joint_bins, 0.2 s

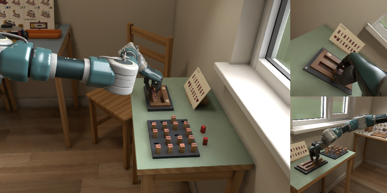R joints 72 32 -88 77 37 -79 94, 676 -175 45, 3 0 -100, 76 -65 3, 4, tips 15 33 124, 16 60 126, 7 45 62, -10 42 56, -22 41 51. Torso joints 670. Base. Camera -125 -894 687, 61 59 -53, 71 -71 3

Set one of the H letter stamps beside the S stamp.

128 128 128 128 128 128 128 21 128 124 129 128 133 129 128 128 128 128 127 128 128 128 128 128 128 128 128
